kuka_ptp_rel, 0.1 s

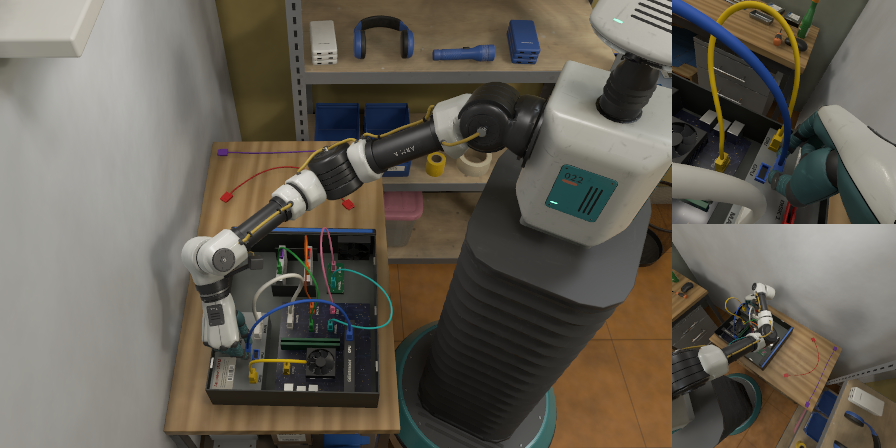R joints 15 52 70 89 -73 -43, 433 -480 118, -9 29 -95, 89 45 5, 6, tips 15 32 123, 16 60 125, 6 45 62, -11 43 56, -22 42 51. Torso joints 445. Base. Camera 781 -90 1215, -53 -27 -81, -46 89 0

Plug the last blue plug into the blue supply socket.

PTP_REL {A1 -1.90, A2 0.39, A3 1.97, A4 0.57, A5 1.59, A6 1.25}
GRIP(0.0)
